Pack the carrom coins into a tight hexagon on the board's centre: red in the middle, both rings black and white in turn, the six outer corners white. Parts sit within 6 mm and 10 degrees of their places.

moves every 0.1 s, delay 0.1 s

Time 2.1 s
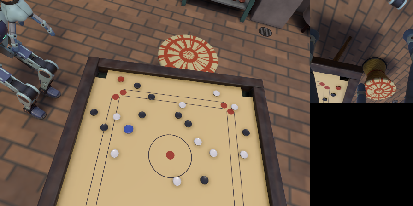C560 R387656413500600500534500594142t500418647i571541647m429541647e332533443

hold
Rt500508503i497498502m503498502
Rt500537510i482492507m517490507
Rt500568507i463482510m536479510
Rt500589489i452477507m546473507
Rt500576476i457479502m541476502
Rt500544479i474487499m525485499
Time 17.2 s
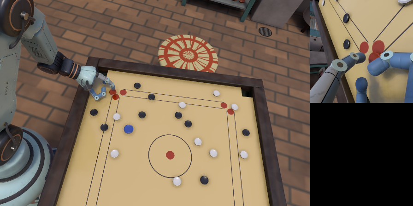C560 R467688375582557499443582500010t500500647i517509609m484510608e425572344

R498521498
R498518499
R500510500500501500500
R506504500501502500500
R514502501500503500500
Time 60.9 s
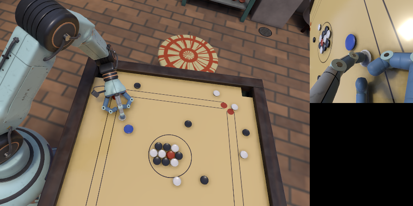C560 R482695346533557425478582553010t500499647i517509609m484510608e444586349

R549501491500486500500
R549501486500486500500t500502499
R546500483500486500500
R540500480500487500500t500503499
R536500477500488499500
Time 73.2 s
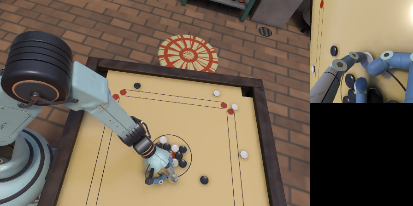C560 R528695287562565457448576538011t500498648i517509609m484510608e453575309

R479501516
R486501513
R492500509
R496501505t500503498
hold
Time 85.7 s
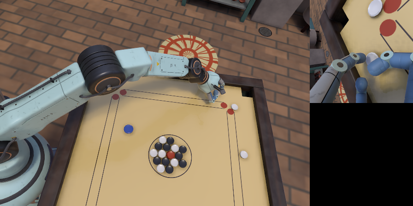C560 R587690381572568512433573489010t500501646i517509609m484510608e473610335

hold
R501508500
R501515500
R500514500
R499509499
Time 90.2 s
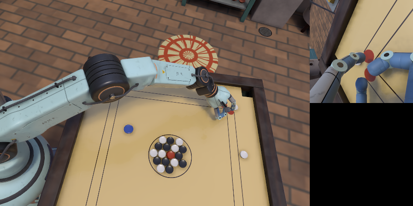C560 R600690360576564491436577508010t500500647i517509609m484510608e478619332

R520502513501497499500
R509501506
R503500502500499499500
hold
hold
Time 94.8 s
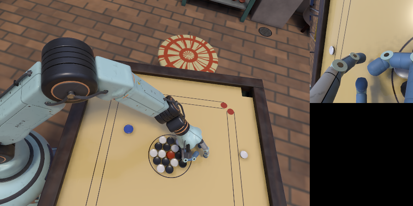C560 R564690306566564461445577533010t500501646i517509609m484510608e464587315

R548498504
R549500503499499499500
R547502503
R545503504
R542503503500500498500
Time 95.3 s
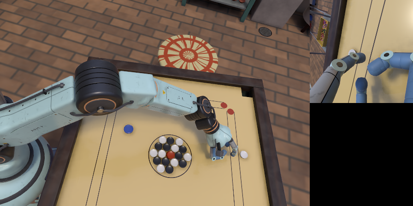C560 R592689308567563461445577532010t500500646i517509609m484510608e478608316

R530503502
R519502501
R509501501
hold
R501500500
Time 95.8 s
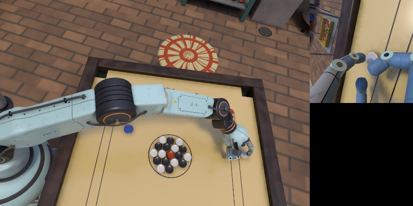C560 R604690309567563461446578533010t500500646i517509609m484510608e482619317

hold
R500501500
R500507500
R500513500
R500513500
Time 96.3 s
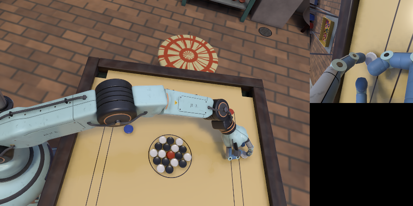C560 R604692310568562461447578532010t500500646i517509609m484510608e483620317

R499509499
R496504496
R490501492
R480501485500501500500t500501500
R470501479
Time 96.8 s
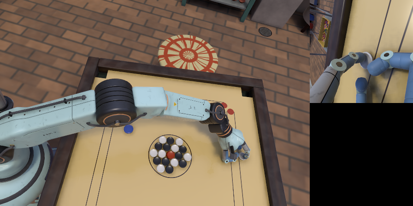C560 R600695306568562460447579533011t500499647i517509609m484510608e482616315

R460501477500502501500
R455501478t500503499
R452501479500502501500
R450501481500503501500
R449501484
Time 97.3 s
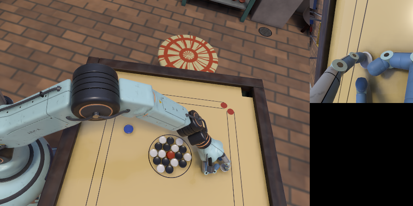C560 R576695294566562458448578534010t500499647i517509609m484510608e472596311

R449501486500502501500t500503498
R449501489500503501500
R450501492501503502500
R454501495
R460501499500502501500
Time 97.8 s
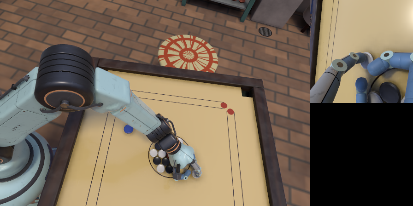C560 R549695289565563457448577536010t500500647i517509609m484510608e461583309

R469502503
R477501506500502501500
R486501507
R493501507
hold
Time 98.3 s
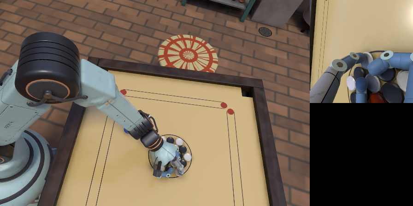C560 R537695291563563456449577537010t500500647i517509609m484510608e457579310

R500501502
hold
hold
R501496500
R500489500
R497479498t500501500
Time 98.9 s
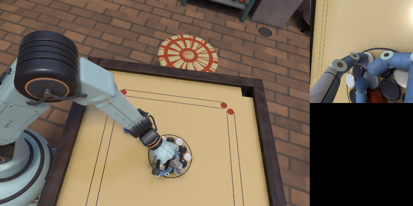C560 R537694292563564456448577538010t500501646i517509609m484510608e456578311

R492470496t500499501
R483459492t500498501
R476452489
R471458487
R470471486
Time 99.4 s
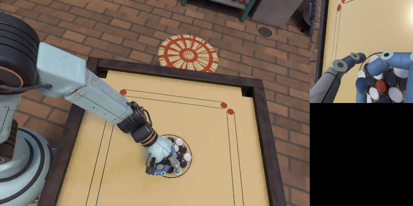C560 R530676289563564456449577537010t500500647i517509609m484510608e439566307

R472484487
R475493488
R481498491
R488499495
R495500498
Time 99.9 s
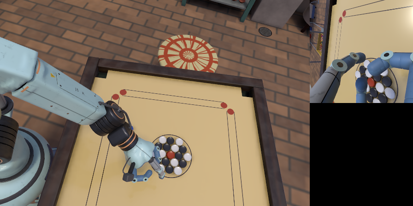C560 R516667282563564456449577537010t500500647i517509609m484510608e423559304

hold
hold
hold
R503502506499503499500
R506506514499506499500
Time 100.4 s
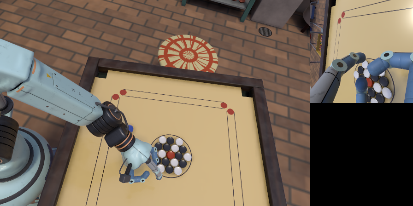C560 R515667282563563455449577538010t500500647i517509609m484510608e423559304

R511511526499511499500
R515515536499515499500
R517519542499517499500
R517521542499517499500
R517524542498518499500
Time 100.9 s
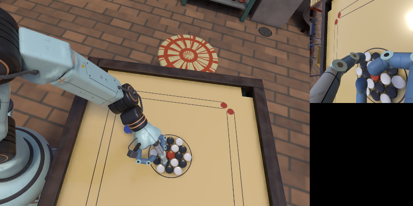C560 R520674296553562441459579546010t500500647i517509609m484510608e438566311

R517526542498518499500
R517526540498517498500
R516525537499515498500
R511519528499511499500
R507512517499507500500
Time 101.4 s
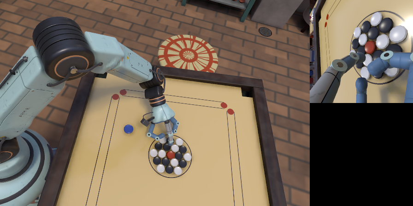C560 R528687318532558425477581554010t500500647i517509609m484510608e459587330

R504506508
hold
hold
hold
R500507499
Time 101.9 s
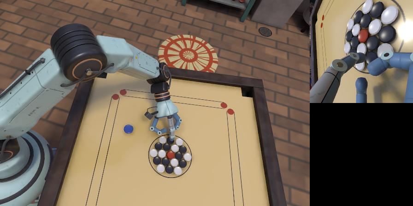C560 R530690322527558423481582554010t500500647i517509609m484510608e463593334

R500514500
R500513500
R500508500500501500500
R502504499501505500500
R505502500501508500500
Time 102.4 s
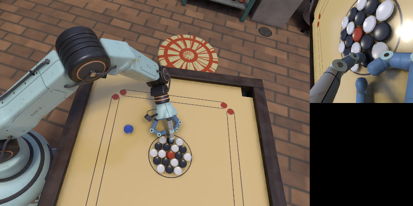C560 R530695322526558422482582555010t500500647i517509609m484510608e465597335

R504501500500506500500
hold
Rt500502499
hold
R500499500
R500495500t500503499
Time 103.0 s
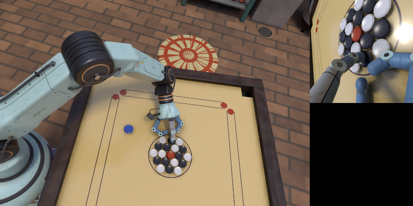C560 R531695322521558421486582556010t500499647i517509609m484510608e466599335

R500487500
R500474503t500501500
R501462508t500499500
R502450514
R502447519
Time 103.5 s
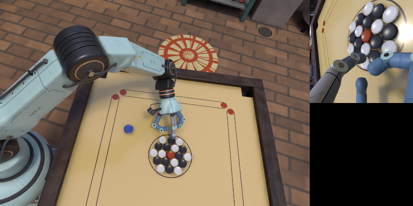C560 R531682324521558421485581556010t500501646i517509609m484510608e461591334

R502460521
R502480519
R502493514
R501498510
hold
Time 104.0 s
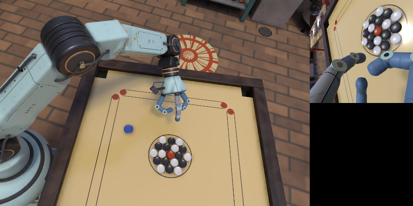C560 R532667334521558421485581556010t500500646i517509609m484510608e459590336

hold
hold
Rt500496502i500501504m499500504
Rt500476508i508505521m492505521
Rt500452508i529517536m471517536
Rt500435500i543524532m457525532
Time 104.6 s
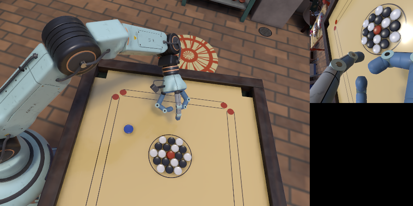C560 R532667334521558421485582556026t500485652i521512623m479512623e459590336

Rt500444493i544525515m455525515
Rm472516502
Rt500485495
Ri505503499m496503499
Ri502501500m498501500
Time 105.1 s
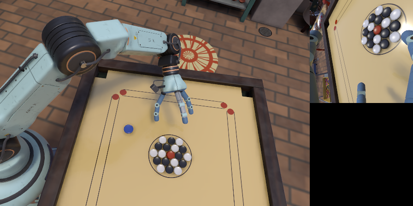C560 R532667334521558421485582556142t500419647i570540647m430540647e459590336

hold
hold
hold
hold
hold
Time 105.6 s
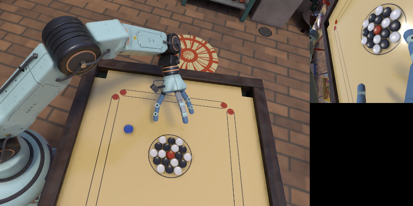C560 R532667334521558421485582556142t500418647i571541647m429541647e459590336

hold
hold
hold
hold
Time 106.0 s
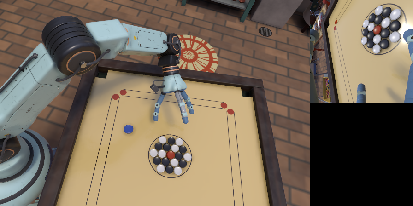C560 R532667334521558421485582556142t500418647i571541647m429541647e459590336

hold
hold
hold
hold
hold
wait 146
done
